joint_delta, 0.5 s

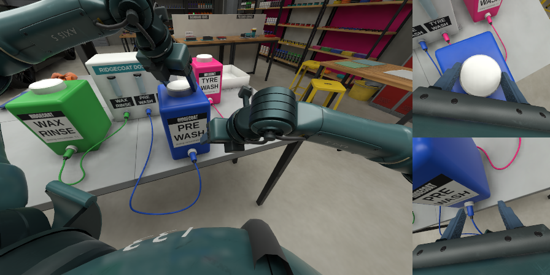R joints 85 17 -76 119 -118 77 74, 394 91 112, 39 50 -77, 52 -81 -26, 65. L joints 121 57 -91 118 -94 87 60, 471 226 231, 57 0 -82, -1 -100 0, 79. Torso joints 272. Base. Head 18 42. Camera 110 25 386, 71 23 -67, 31 -95 0

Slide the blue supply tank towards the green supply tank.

R616523517475593614422545 L533616505546522527435490 B500500500
